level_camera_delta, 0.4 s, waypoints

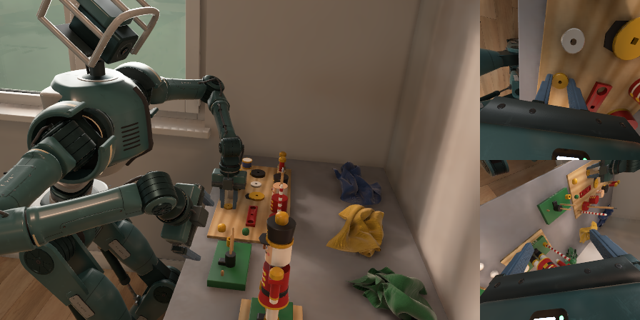R -56 523 789, 33 73 60, 18 -67 72, 110. L -1 748 1283, 1 100 -1, 99 -1 -12, 30. Base. Camera 1501, 2 41 91, 100 -5 0

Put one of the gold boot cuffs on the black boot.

R500500500 L501458479500500500491 B500500500
